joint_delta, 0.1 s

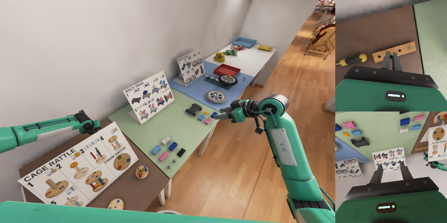R joints 24 34 -7 121 -116 88 -15, 569 -219 1167, 45 57 -69, -78 63 1, 50. L joints 65 63 -98 83 58 -46 -115, 617 532 894, 33 17 -93, 46 -89 0, 9. Torso joints 810. Base. Camera 137 6 1603, 70 4 -71, 6 -100 0

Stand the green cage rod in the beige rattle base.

R501500500501500501501500 L535526502539517464488491
